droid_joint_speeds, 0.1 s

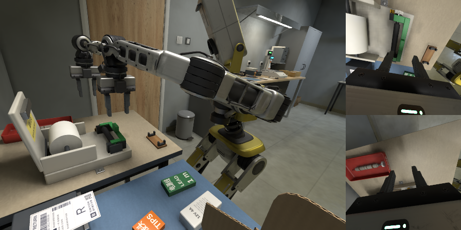R joints 105 26 -92 44 -84 102 97, 590 -267 148, 1 0 -100, -98 -19 -1, 45. L joints 107 3 -90 62 105 -99 -19, 494 -19 149, 0 0 -100, -98 -19 0, 50. Torso joints 286. Base. Camera 559 528 365, -42 -82 -38, -90 42 8

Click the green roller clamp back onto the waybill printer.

[0.00, 0.00, 0.00, -0.01, 0.00, 0.00, -0.01, 0.59, 0.17, 0.45, 0.19, 0.66, 0.15, -0.19, 0.29, 0.55, 0.000, 0.000, 0.000, 0.00]
